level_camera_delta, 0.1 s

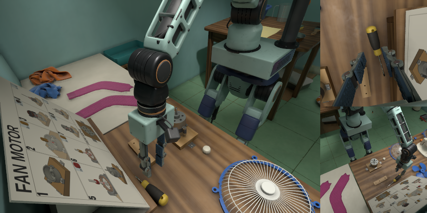R -61 440 294, -10 99 -11, -67 -15 -73, 39. Base. Camera 1338, -6 63 78, 100 10 0

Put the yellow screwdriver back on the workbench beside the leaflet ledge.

R501491501500500500500
